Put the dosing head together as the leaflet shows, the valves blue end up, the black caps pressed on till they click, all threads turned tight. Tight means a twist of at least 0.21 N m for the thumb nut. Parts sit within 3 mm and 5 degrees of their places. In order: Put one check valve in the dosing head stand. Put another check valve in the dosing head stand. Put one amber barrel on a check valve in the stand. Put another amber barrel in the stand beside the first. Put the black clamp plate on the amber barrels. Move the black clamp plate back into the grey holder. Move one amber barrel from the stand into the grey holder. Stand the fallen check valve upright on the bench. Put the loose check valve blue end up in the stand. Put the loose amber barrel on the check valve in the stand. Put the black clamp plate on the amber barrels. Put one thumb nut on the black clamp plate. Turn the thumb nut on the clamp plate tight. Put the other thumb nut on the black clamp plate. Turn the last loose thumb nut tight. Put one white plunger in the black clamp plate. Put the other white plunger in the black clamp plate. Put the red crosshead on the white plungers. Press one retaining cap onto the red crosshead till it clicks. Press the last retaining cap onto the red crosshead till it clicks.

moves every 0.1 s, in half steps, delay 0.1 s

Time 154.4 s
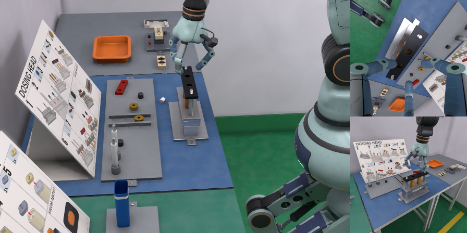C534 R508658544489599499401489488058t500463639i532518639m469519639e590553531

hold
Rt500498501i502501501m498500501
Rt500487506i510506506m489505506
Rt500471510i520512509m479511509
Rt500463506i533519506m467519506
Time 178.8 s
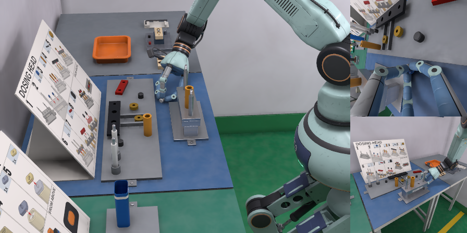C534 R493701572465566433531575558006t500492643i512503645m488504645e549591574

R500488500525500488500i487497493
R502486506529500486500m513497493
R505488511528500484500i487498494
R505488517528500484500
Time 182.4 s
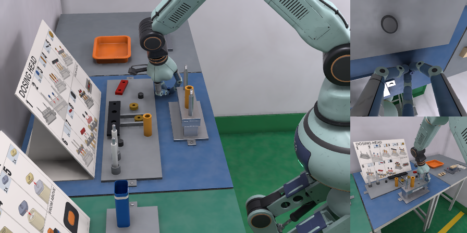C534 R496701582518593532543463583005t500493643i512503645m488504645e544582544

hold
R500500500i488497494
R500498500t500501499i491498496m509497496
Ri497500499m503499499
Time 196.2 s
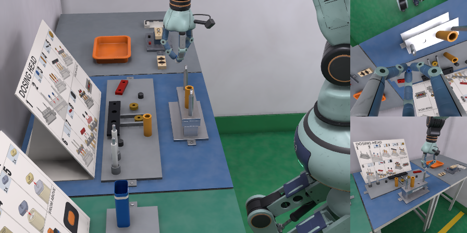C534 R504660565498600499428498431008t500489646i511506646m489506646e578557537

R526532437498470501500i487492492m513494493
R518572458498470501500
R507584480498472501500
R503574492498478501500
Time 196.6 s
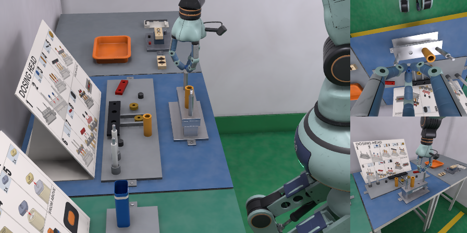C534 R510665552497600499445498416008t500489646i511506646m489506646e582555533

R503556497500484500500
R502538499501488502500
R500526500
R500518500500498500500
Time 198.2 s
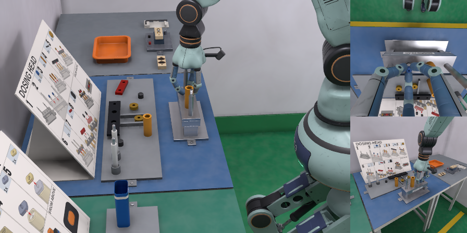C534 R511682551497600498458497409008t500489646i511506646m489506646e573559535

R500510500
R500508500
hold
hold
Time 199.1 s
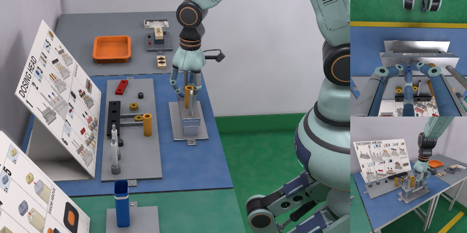C534 R511684551497600498458497409011t500487647i512506647m488507647e572559536

Rt500493500i505503500m495503500
Rt500495500m497502500
Ri502502500
hold
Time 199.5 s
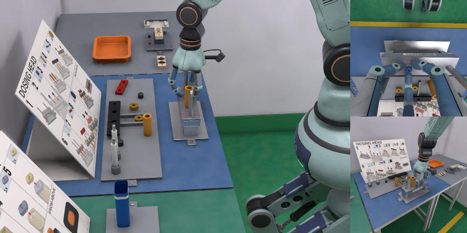C534 R511684551497600498458497409022t500481646i517509647m483510646e572559536

hold
hold
R500476500
R500448500
R500426500
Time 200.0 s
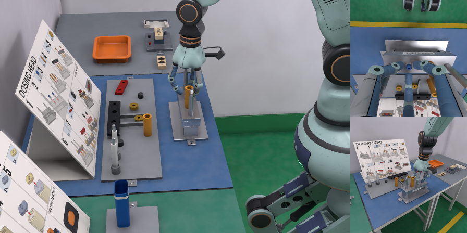C534 R511680551497600498458497409023t500480646i517510646m483510646e573559535

R496416495500498500500t500493500i506503500m494503500
R475434476500490500500
R449466454501482497500
R432502439503478497500
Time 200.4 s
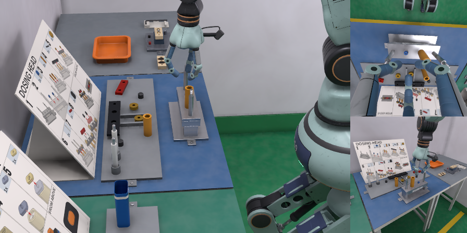C534 R507665547497600498463497407034t500474646i522512646m479512646e581555533

R425526431501476497500
R427540432501474497500
R431546437502476499500
R441548446500480500500
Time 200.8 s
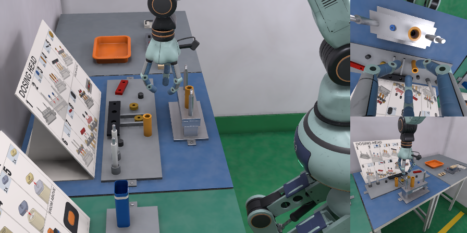C534 R491671533500600500481500402037t500473646i523513646m477513646e568561531

R455544458500482500500
R470538473500486500500
R484530487500492500500
R494516496499496503500
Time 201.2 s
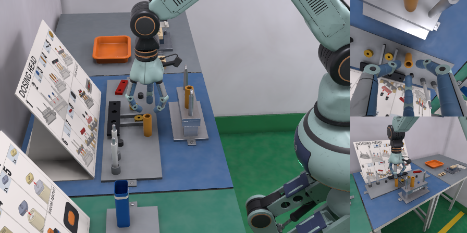C534 R482680525501600501492501400037t500473646i523513646m477513646e556569528

R499506498
hold
hold
R500514500
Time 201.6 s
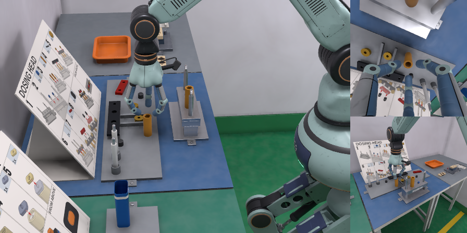C534 R482681524500600500494500400037t500473646i523513646m477513646e555570527

R499526503
R499528503
R500526500
R500522500
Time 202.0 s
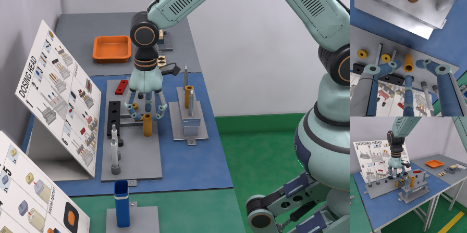C534 R482686525500600500494500400037t500473646i523513646m477513646e553572527

R500514500
R500506500
R500502500
hold
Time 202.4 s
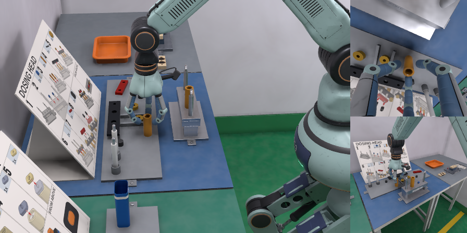C534 R482689525500600500494500400037t500473646i523513646m477513646e551573527

Rt500504500i496498500m504498500
hold
Rt500504500i496498500
Rt500504500i496498500m504498500
Rt500504500i496498500m504498500
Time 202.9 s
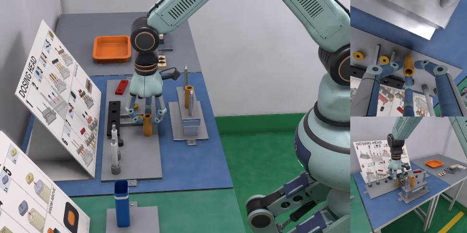C534 R482689525500600500494500400028t500478646i519511646m481511646e551573527

Rt500504500i496498500m504498500
Rt500504500i496498500m504498500
Rt500499500i499500500m501500500
Rt500503498i494497497m505497497
R500500500501500497500t500508496i489494494m510494494
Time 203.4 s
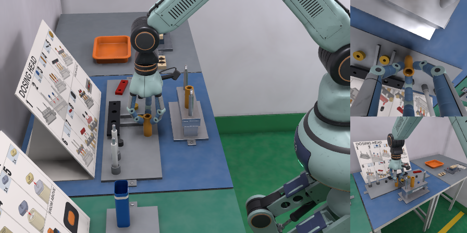C534 R482689525500600500494500400022t500481647i516509647m484509647e551573527

Rt500511495i487492492m513492492
R500500500500500500500t500510496m512493494
Ri488493494
R500500500
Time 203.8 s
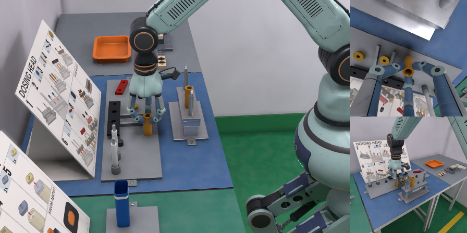C534 R482689525501600501494501400019t500482646i515508646m485508645e551573527

hold
hold
R500482500500502500500
R503462503500504500500
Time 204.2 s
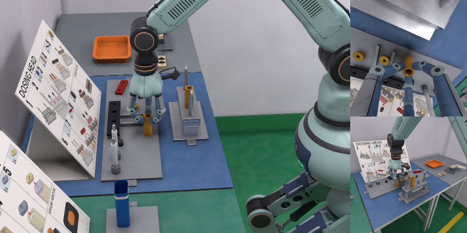C534 R482689525501600501494501400019t500482646i515509646m485508646e551573527

R517446515500510500500
R531438528500518500500
R550438542502522499500
R561442555502524499500
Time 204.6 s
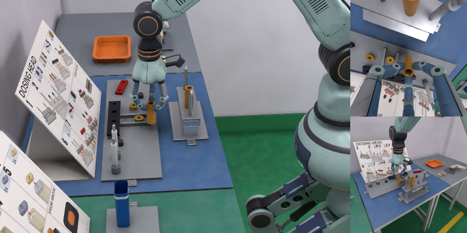C534 R486678528501600501485501401019t500482646i515509646m485508646e558567529

R569452563500526500500
R572460566502526499500
R569472563502522499500
R559486554501520497500
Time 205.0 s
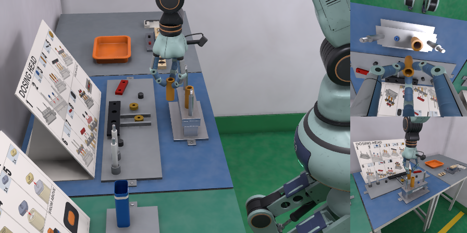C534 R500667541500600501467501406019t500482646i515509646m485508646e574558532

R541500537501514497500
R527512524501510497500
R513516512
R504516505502502499500
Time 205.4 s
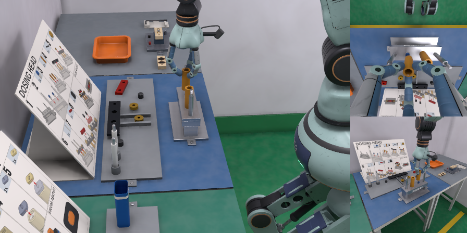C534 R510666550501600501456501410019t500482646i515509646m485508646e581555533

R500510500
hold
hold
hold
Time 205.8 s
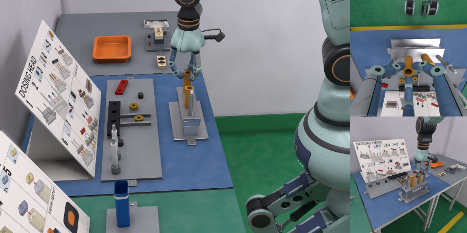C534 R510668550501600502455502411019t500482646i515509646m485508646e580556533

R498502501
R498504501498500501500
R500504500
R500504500
R500506500
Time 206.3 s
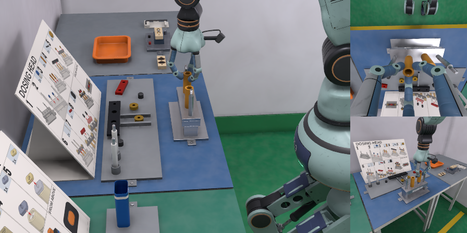C534 R510669550501600501455501411019t500482646i515509646m485508646e579556533

R500510500
R501512502
R501514502
R500514500
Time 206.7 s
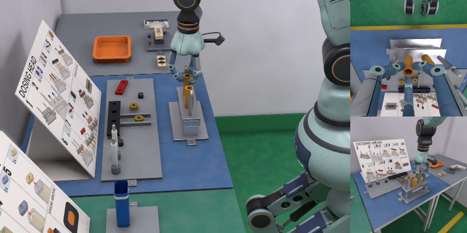C534 R510671551501600501455501411019t500482646i515509646m485508646e578556534

R500512500
R500508500
hold
hold
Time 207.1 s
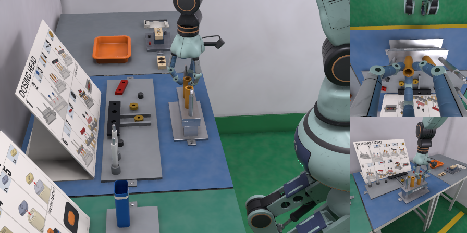C534 R510673551501600501455501411019t500482646i515509646m485508646e577557534

Rt500505498i494496497m506496497
Rt500501500i499500500m501500500
Rt500498500i502501500m498501500
Rt500496500i503502500m497502500
Rt500494500i505503500m495503500
Ri505503500m495503500
hold
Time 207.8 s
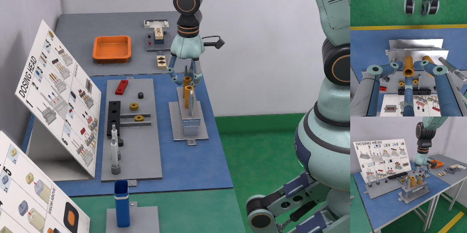C534 R510674551501600501455501411029t500477646i519511646m481511646e577557534

hold
hold
hold
R500476500t500487501i511506501m489506501
R495456498500502500500t500484501i513508501m486508501
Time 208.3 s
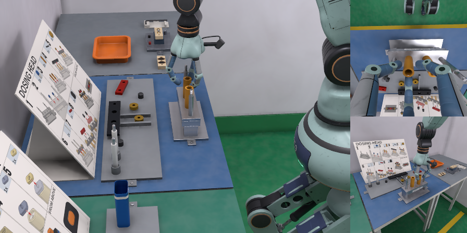C534 R510673550501600501455501411035t500474646i522513646m478513646e577557534

R467460494500518500500t500487500
R436476487500534500500
R415500483500542500500
R406522482498546501500
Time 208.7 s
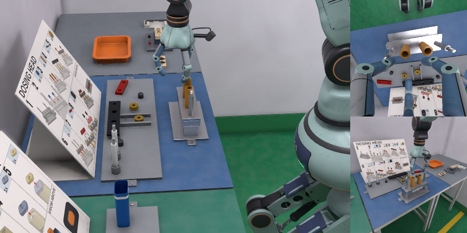C534 R501665549501600501441502420065t500459647i534520647m465520647e576558534

R402536482498548501500
R404542483501546502500
R409546483501544502500
R409548483499546503500
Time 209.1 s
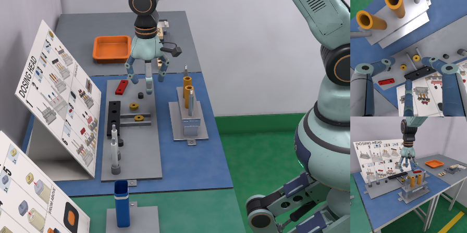C534 R480673545502600501416502445065t500459647i535520647m465520647e558568534

R410552485499548503500
R416554484500544504500
R430552487500538504500
R446544489499532503500
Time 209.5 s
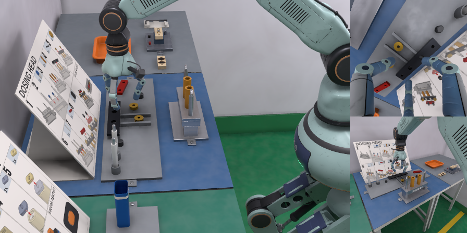C534 R461685541501600501403501477065t500459647i535520647m465520647e541584534

R465536493501524502500
R480528497501516502500
R491516499
R498506501
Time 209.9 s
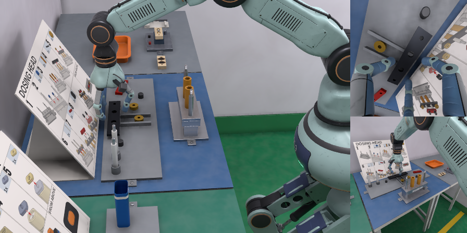C534 R454692540501600501400501493065t500459647i535520647m465520647e534594534

hold
hold
R500510500
R500520500500502500500
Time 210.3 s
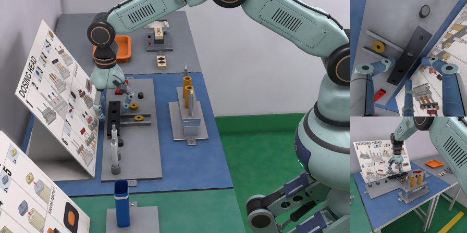C534 R454692540500600500400500493065t500459647i535520647m465520647e533595534

R500522500
R500518500
R500516500
R500512500
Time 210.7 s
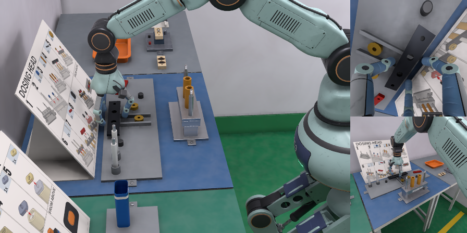C534 R454697540501600500400501494065t500459647i535520647m465520647e532596534

hold
R500502500
Rt500505500i495497500m505497500
hold
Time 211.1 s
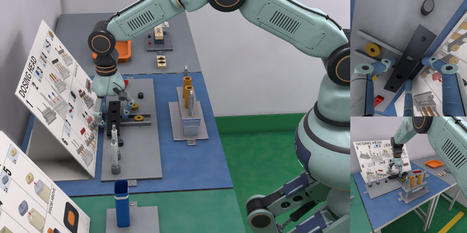C534 R454698540501600500400501494065t500459647i535520647m465520647e532597534

Rt500505500i495497500m505497500
Rt500505500i495497500m505497500
Rt500505500i495497500m505497500
Rt500500499i495497500m505497500
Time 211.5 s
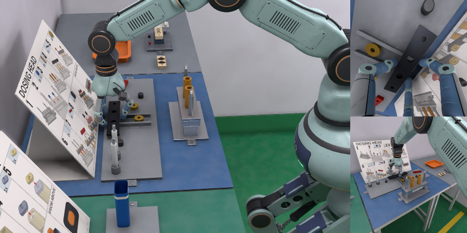C534 R454698540501600500400501494051t500466647i528517647m471517647e532597534

Rt500499500i495497500m505497500
Ri500499500m505496500
Ri501500499m505496499
Rm506496499
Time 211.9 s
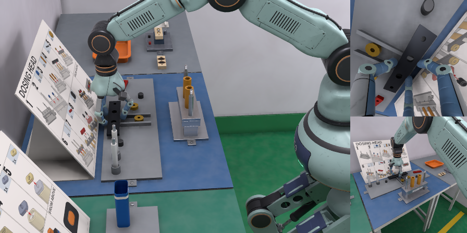C534 R454698540501600500400501494046t500464647i525515647m476514647e532597534

Rt500504499i495497498m504497498
Rt500508498i490494497m506496497
Rt500511497i487492496m509494496
Rt500511497i492493497m507493496
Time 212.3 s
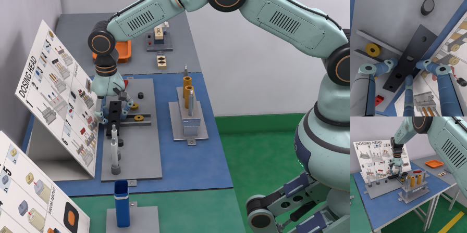C534 R454698540501600500400501494039t500465647i520513645m481513646e532597534

Rt500512497i496494498m506492497
Rt500510497i498494499m503492498
Ri498493499
Ri499492498m502491497
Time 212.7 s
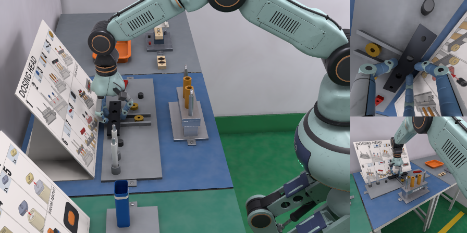C534 R454698540501600500400501494036t500465647i517513645m483512645e532597534

hold
hold
R500492500m501492498
R502484499
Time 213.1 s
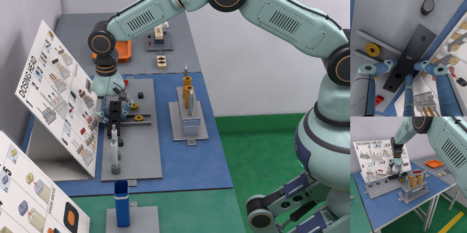C534 R454698540501600500400501494036t500464647i518511645m483511645e532597534

R503476501t500512497i500493499m500492499
R507468501
R518458501
R533450502
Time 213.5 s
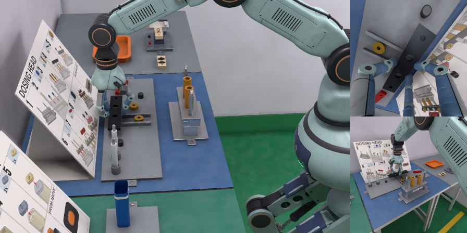C534 R455692540500600500400500494036t500464647i518511645m482511645e534594534

R554440504500498500500
R569434504
R580434506
R587440506500500500500
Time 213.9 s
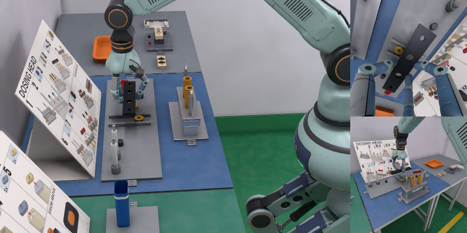C534 R468679541500600500400500493036t500464647i518511645m482511645e544580534

R588444505
R591444506
R592448508499498498500
R592454508
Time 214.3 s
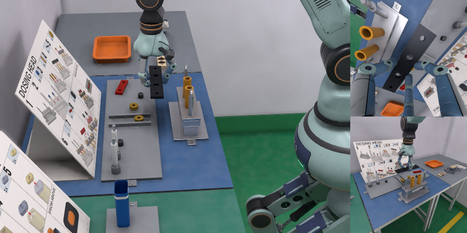C534 R487666542499600500400499493036t500464647i518511645m482511645e562565533

R584464505
R571476506501500497500
R554490504
R538500502
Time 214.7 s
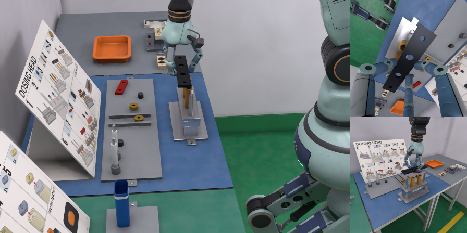C534 R505660544499600501400499492036t500464647i518511645m482511645e580556532

R518508501
R504514500
hold
hold
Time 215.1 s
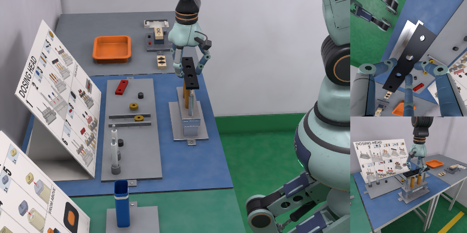C534 R508662544499600501400500492036t500464647i518511645m482511645e583555532

hold
R500502500499498498500
R497506499498498496500
R497508499
